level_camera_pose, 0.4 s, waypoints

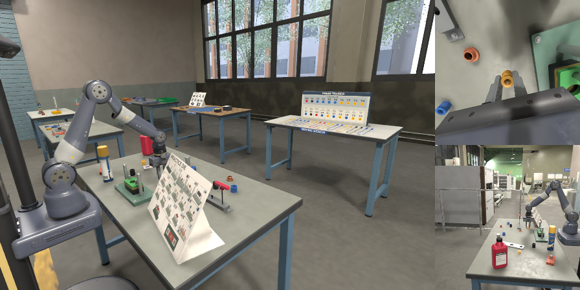R -313 505 1140, 0 100 0, -74 0 -67, 24. Base. Camera 580, -1 29 96, 100 4 0
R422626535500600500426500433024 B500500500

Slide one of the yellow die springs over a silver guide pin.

R393610519500600500426500433016
